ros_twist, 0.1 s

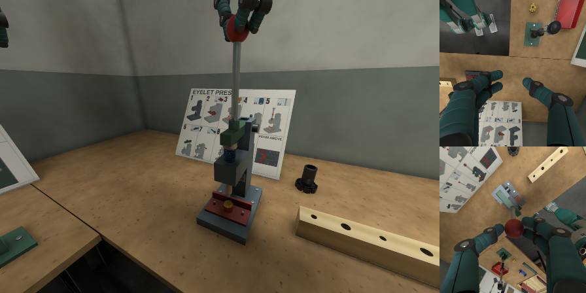R 457 42 363, 0 -2 -100, -80 -61 1, 29, tips 0 -23 145, 12 23 147, -12 23 147. L 337 328 338, 1 -2 -100, 25 97 -1, 33, tips 0 25 145, 12 -24 147, -12 -25 147. Base. Head 11 23. Camera 194 18 282, 90 17 -39, 19 -98 0

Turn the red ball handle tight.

right_twist: {linear: {x: 0.000, y: 0.000, z: 0.000}, angular: {x: -0.03, y: 0.01, z: 0.42}}
right_gripper: {position: 0.013}
right_thumb: {thumb_x: 0.000, thumb_y: 0.013, thumb_z: 0.000}
right_index: {index_x: 0.000, index_y: 0.000, index_z: 0.000}
right_middle: {middle_x: 0.000, middle_y: 0.000, middle_z: 0.000}
left_twist: {linear: {x: 0.000, y: 0.000, z: 0.000}, angular: {x: 0.00, y: 0.00, z: 0.00}}
left_gripper: {position: 0.033}
left_thumb: {thumb_x: 0.000, thumb_y: 0.000, thumb_z: 0.000}
left_index: {index_x: 0.000, index_y: 0.000, index_z: 0.000}
left_middle: {middle_x: 0.000, middle_y: 0.000, middle_z: 0.000}
cmd_vel: {linear: {x: 0.000, y: 0.000}, angular: {z: 0.00}}
head: {pan: 0.00, tilt: 0.00}
